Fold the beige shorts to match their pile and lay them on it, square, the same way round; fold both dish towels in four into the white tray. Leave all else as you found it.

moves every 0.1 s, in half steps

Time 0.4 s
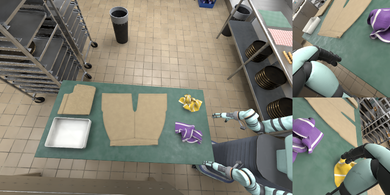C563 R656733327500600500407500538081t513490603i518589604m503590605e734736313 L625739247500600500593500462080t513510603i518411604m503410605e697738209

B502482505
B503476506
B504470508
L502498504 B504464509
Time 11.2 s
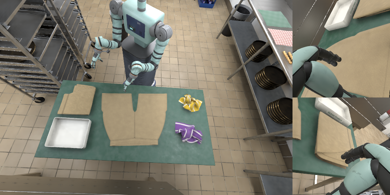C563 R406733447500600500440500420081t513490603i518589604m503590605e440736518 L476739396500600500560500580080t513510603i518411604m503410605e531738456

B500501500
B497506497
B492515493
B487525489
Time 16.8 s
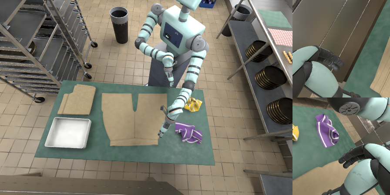C563 R558719396500600500527500404061t513503605i518576605m503576605e498688469 L539718301500600501544499590059t513496605i518425606m503424605e590699378

L501496506
hold
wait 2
R499496504
R501494506 L501492506
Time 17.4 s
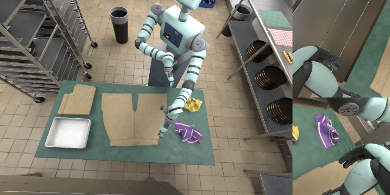C563 R558718396500600500527500404061t513503605i518576605m503576605e498688469 L539718302500600501544499590059t513496605i518425606m503424605e590700378

hold
hold
hold
R500498503 L499498504
R500506503e498506499 L499506504e497510500
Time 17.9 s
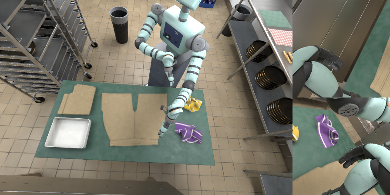C563 R558718396500600500527500404061t513503605i518576605m503576605e498688469 L539718302500600500544499590059t513496605i518425606m503424605e590700378

R499518504501500498500e495516497 L500516503e496524499
R498528503e495528494 L500528503e494536498
R499536502e495536494 L499536502e494544498
R499544502e495542494 L500544503e497550498
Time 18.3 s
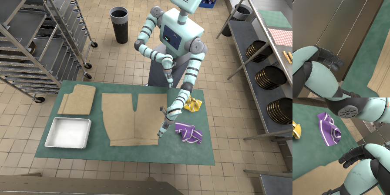C563 R558725396501600501527500404061t513503605i518576605m503576605e497693468 L539725302500600500544499590059t513496605i518425606m503424605e589707378

R500546503e495544494 L500546503e497552498
R500540503e493542493 L500540503e495550497
R500538503e493542493 L501540506e495550497
R499534504e494540491 L501536506e493548495
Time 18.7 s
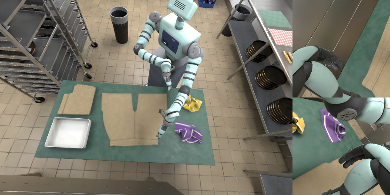C563 R558736396501600500527500404061t513503605i518576605m503576605e495703466 L539736302500600500544499590059t513496605i518425606m503424605e588720378

R499532504e493538490 L500530503e493544493
R500536503e493542490 L500534503e493546493
R500538503e493544490 L500538503e493548495
R500536503e493542490 L500536503e493548495
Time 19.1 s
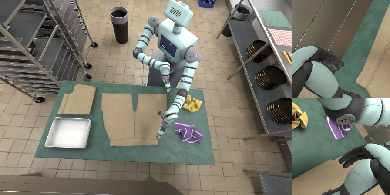C563 R558744396501600500527500404061t513503605i518576605m503576605e494712464 L539745302500600501544499590059t513496605i518425606m503424605e587731377

R500532503e494540488 L499532504501500498500e493546493
R500534503e492542487 L499534504e493548493
R500536503e492544487 L500536503e493552493
R500540503e492546487 L500536503e492554494
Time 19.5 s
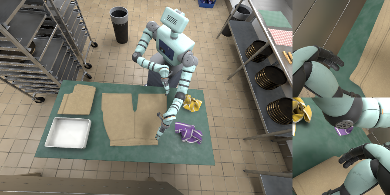C563 R558753396501600500527500404061t513503605i518576605m503576605e492722462 L539754302501600501544499590059t513496605i518425606m503424605e586742376

R500540503e490544486 L502538504e492554494
R502536504e490542486 L500536503e492554494
R502534504e490542486 L500532503e490554493
R500534503e489542485 L499532504e490554493
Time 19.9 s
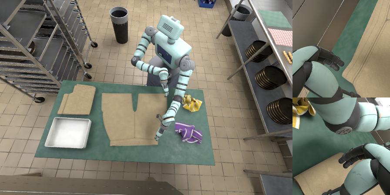C563 R558761396501600500527500404061t513503605i518576605m503576605e490731458 L539762302501600501544499590059t513496605i518425606m503424605e584755375

R500532503e490540483 L500528503e489554492
R502524504e490536480 L502520504499500502500e485550490
R502512504e492520484 L502508504e489536492
Re495502494
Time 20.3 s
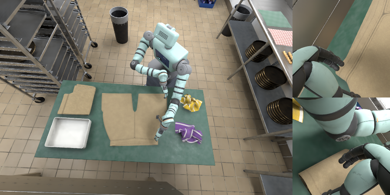C563 R558768396501600501527500404061t513503605i518576605m503576605e488738454 L539768302500600501544499590059t513496605i518425606m503424605e582766373

L501492506
hold
hold
hold
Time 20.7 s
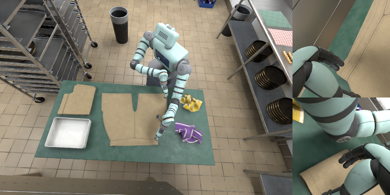C563 R559768397500600500527500404061t513503605i518576605m503576605e488737454 L539767302500600500544500590059t513496605i518425606m503424605e582765373

hold
Le532492486
L500496503497500500500e570476471
Le583460466
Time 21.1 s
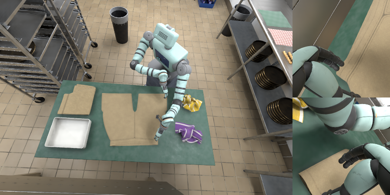C563 R558768396501600500527500404061t513503605i518576605m503576605e488737454 L539768302500600500544500590059t513496605i518425606m503424605e589763370

Le580448464
L500498503502500501500e573438466
L500498503e563430471
Le553422477
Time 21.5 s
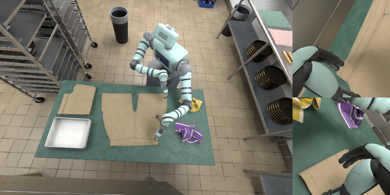C563 R558768396501600500527500404061t513503605i518576605m503576605e487737454 L539768302501600500544500590059t513496605i518425606m503424605e605750363

Le544420480
Le525444486
hold
L500498503
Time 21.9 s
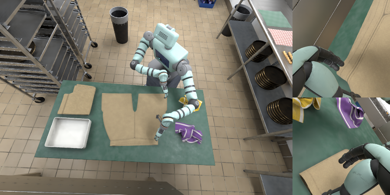C563 R558768396501600500527500404061t513503605i518576605m503576605e487738454 L539768302500600500544500590059t513496605i518425606m503424605e612738360

hold
hold
R503504502499500502500e501496498 L501504496500494500500
R507514500499502502500e502490497 L496512488500490500500
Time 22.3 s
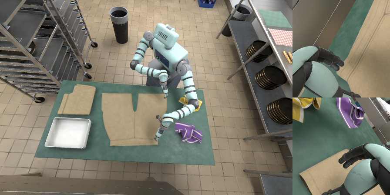C563 R559769396500600500527500404061t513503605i518576605m503576605e487737454 L539768301500600500542500591059t513496605i518425606m503424605e612739360

R510520500500504500500e506486495 L496520482500488500500
R511522498500506500500e507482493 L495522479500484500500
R512524496e509478491 L495524479500482500500
R511524498497504500500e510478490 L495524479498484499500
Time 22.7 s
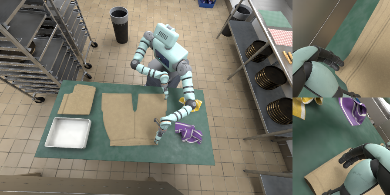C563 R561774395500600500524500403061t513503605i518576605m503576605e489733452 L538774296500600501532499595059t513496605i518425606m503424605e606741360

R510520500498506499500e510486493 L496520482497486500500
R508514499500504500500e509492494 L496512485499490502500
R504506501e507496497 L497506493500494500500
hold
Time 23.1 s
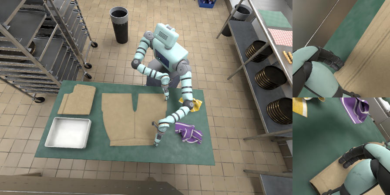C563 R563778394499600500521500402061t513503605i518576605m503576605e491730451 L537778293500600501524499597059t513496605i518425606m503424605e602743360

hold
Rt500505500i500497500m500498500
Rt500510500i500494500m500496500
R500498503t500512500i500492500m500495500 L500498503
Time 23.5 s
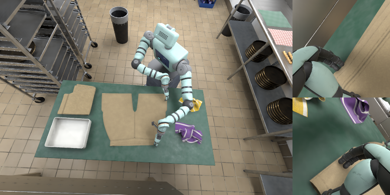C563 R563778395499600500522500402055t513506605i518574606m503574605e491730451 L537778293500600500524500597059t513496605i518425606m503424605e602743360

R500502503t500508500m500495500 L502500504
R500502503i500495500m500495500 L502500504
R500502503m500495500 L500500503
R500502503i500497500m500495500 L500502503
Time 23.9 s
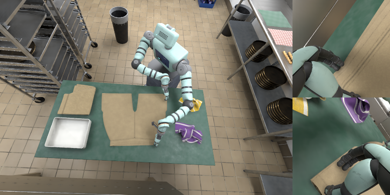C563 R563779395499600500522500402041t513514605i518567606m504569605e491731451 L537779293500600500524500597059t513496605i518425606m503424605e602743360

R500504503
Rm500497500 L500500503
Ri500498500m500497500 Li500499499
Ri500499500
L500502503
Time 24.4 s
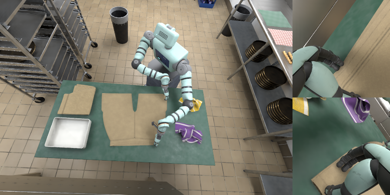C563 R563779395499600500522500402039t513514605i518565606m503566605e491731451 L537779293500600500524500597059t513497605i518424605m503424605e602743360

R500502503 Lt500501500
L500500503
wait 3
R500502500t501508499i500495499m500495499 Lt500496500i500507501m500505501
R501502498t502520495i500487497m500491498 L501500506m500505500
R502502497t503531490i500480495m500488497 L501500508m500505500
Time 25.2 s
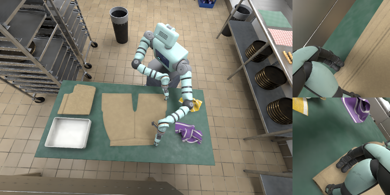C563 R563779394499600500522500402030t513519604i518560605m503562605e491731451 L537779293500600500524500597056t513496605i518428605m503427605e602743361

R502500497t503531488i499480494m500487497 L503500510t500496500i500505500m500505500
R502500497t502521491i499485495m500489497 L503500510t500496500m500505500
R502500497t501514494i499487495m500491498 L503500510t500496500i500504500m500505500
R501500496t502514494i500485495m500493499 L503500510t500496500i500505500m500505500
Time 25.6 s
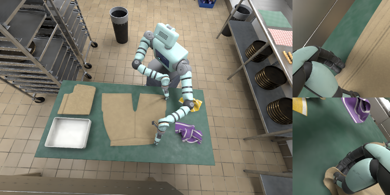C563 R563780393500600500522500402000t514538599i517551603m503550602e492731451 L537779294500600500524500597048t513492605i518431605m503432605e603744361

R501502496t502515493m501494499 L503500510t500496500i500505500m500505500
R501504496t502516492i500483494m501493498 L503502510t500496500i500505500m500505500
R501504496t502518491i500482493m501493497 L503502507t500496500i500505500m500505500
R501502496m500492498 L503502507t500496500i500505500m500505500
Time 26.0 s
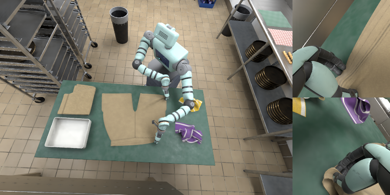C563 R563780392500600500522500402000t515537600i518550604m504548603e493731451 L538779296500600500524500597038t513488605i518436605m504438605e604744361

R501504496t502519490i498482492m500492497 L504502508t500496500i500505500m500505500
R501502496t501519490i492485493 L504502508t500496500i500506500m500505500
Rt502520490i492486494m500492497 L503504510t500496500i500506500m500505500
L501502508t500496500i500506500m500505500
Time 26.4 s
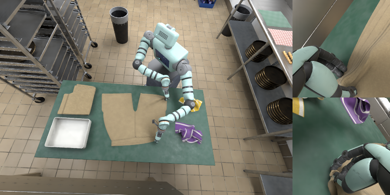C563 R564780391499600500522500402000t515538600i525546604m504547603e494731451 L538779297500600500524500597028t513483604i518441606m504443605e606744361

Rm500491497 L501502508t500496500i500506500m500505500
Rt502521489i492485493 L503504510t500496500i500506500m500505500
Rm501491496 L503504510t500496500i500507500m500506500
Rt503522488i494483492m501491496 L501504508t500496500i500507500m500506500
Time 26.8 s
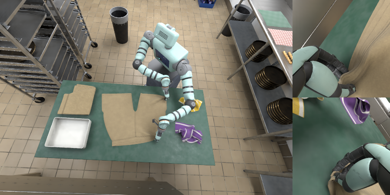C563 R564780391500600500522500402000t513538601i519548605m503546604e494731450 L538779298500600500524500597020t513479604i518446606m504447606e607744361

R499504502i501479490 L503502507t499496500i500507499m500506499
Ri502479490 L503504507t500496500i500508499m500506499
Lt499496500i500507499m500506499
L500502503t500495500i500506500m500505500
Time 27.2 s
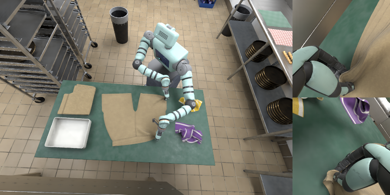C563 R563779391499600499522499402000t513538601i517549605m503545604e494731451 L538779299500600500524500597008t513475605i518453606m504454605e607744361

R500502503 Lt500495500i500506499m500505500
Rm501491496 Lt500494500i500507498m500505500
Rt503522488 Lt500498499m500506499
R502504501 Lt501485495i499510496m500505497
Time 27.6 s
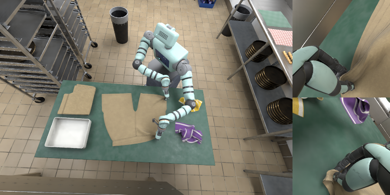C563 R563779391499600499521500402000t514538601i518549605m502545604e493731451 L538779299500600500524500597004t513474605i518457605m503458606e607744361

Ri499478490 Lt502473489i497517492m501509495
Lt504464482i496522488m501511493
Rt503523487i499478489
Rm502491495
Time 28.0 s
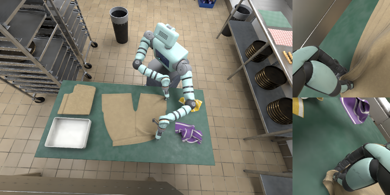C563 R564779391500600499522499402000t513538601i517548605m502544604e494731450 L538779299500600500524500597001t513473605i518459605m504459605e607744361

Ri499478489
Lt504465482i496522487m501511493
R500498503 L502498501
R500488503500502500500e497484498 L502494501m501512493
R499478502e496466495 L502488501
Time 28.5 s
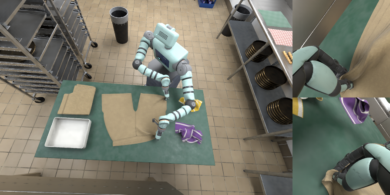C563 R563779391499600499521500402000t514538601i518548605m503544604e493730450 L538779299500600501524499597000t513472605i518459605m503459605e607744361

R498472503500502500500e496454495 L500482503
R497468505500502500500e496448495 L498478503
R494464505e497444498 L498478503
R492462504501502498500e498450499 L497478500
